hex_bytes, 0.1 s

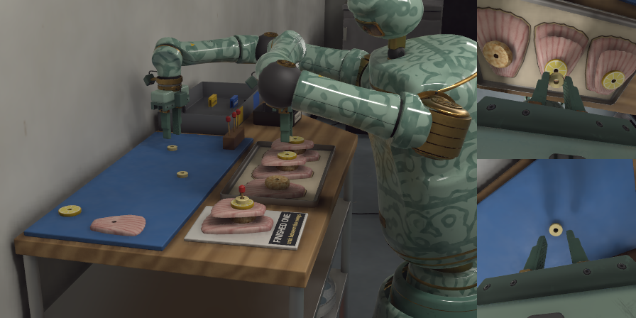R -187 539 1815, 0 100 0, 51 0 86, 35. L 110 499 1640, 0 100 0, 26 0 96, 25. Base. Camera 601, 0 32 95, 100 1 0

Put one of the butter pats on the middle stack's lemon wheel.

8027F787880B807800AE77FF7FB877800800800C7B800800800
